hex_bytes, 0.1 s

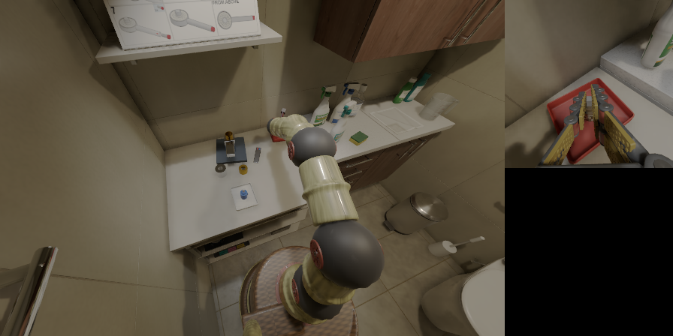R 194 671 859, 30 57 76, 93 0 -37, 9. Base. Camera 756, 0 79 61, 100 0 0

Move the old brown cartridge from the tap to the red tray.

8027FD8057FC8097FBDB7800800800
